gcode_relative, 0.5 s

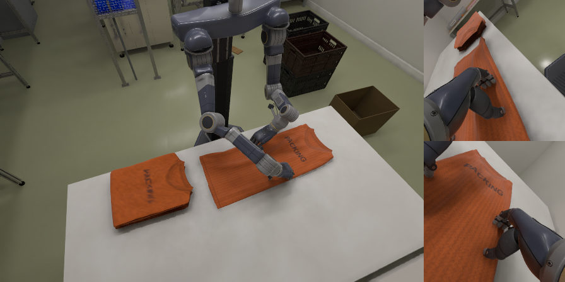R 615 -69 817, 1 1 -100, 13 99 1, 65, tips 15 6 124, 21 87 125, 4 86 125, -13 88 122, -27 87 110. L 417 -45 825, 0 0 -100, 12 99 0, 65, tips 15 -7 124, 21 -87 125, 4 -87 125, -12 -87 122, -28 -89 109. Base. Camera 868 -557 1748, -52 26 -81, 47 88 -1

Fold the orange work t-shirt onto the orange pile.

T1 G91 G1 X0.0 Y0.0 Z0.0 A0.0 B0.0 C0.0 S56.5
T1 M100 (thumb) 0.4 7.3 0.2
T1 M100 (index) 0.4 -4.5 0.0
T1 M100 (middle) -0.4 -4.0 -0.7
T1 M100 (ring) 0.1 -5.9 0.0
T1 M100 (little) 0.8 -7.1 0.2
T2 G91 G1 X0.5 Y0.1 Z-2.8 A0.0 B0.0 C0.0 S64.9
